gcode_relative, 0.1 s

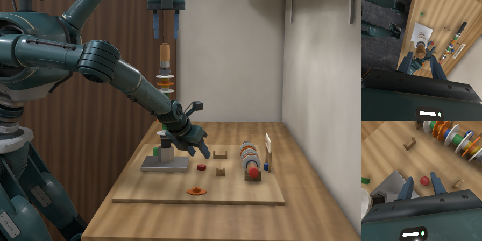R 553 -23 65, 39 59 -71, 83 -55 0, 45. L 451 9 418, -1 3 -100, 99 14 -1, 46. Base. Camera 608 -1625 453, -7 98 -18, 100 7 0

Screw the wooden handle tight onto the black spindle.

T1 G91 G1 X0.9 Y0.9 Z-0.1 A0.1 B0.0 C-0.1 S44.7
